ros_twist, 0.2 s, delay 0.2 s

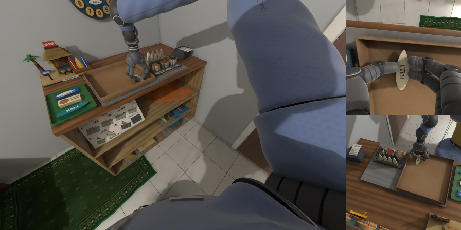R 869 30 38, 1 0 -100, -49 87 0, 20, tips 0 -23 159, 15 18 160, -15 21 160. Base. Camera 134 -21 455, 65 -15 -74, -23 -97 0

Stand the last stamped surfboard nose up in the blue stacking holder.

twist: {linear: {x: 0.061, y: -0.112, z: 0.131}, angular: {x: 0.12, y: -0.29, z: 0.73}}
gripper: {position: 0.005}
thumb: {thumb_x: 0.000, thumb_y: 0.005, thumb_z: -0.004}
index: {index_x: 0.000, index_y: -0.005, index_z: 0.000}
middle: {middle_x: 0.000, middle_y: -0.005, middle_z: 0.001}
cmd_vel: {linear: {x: 0.000, y: 0.000}, angular: {z: 0.00}}
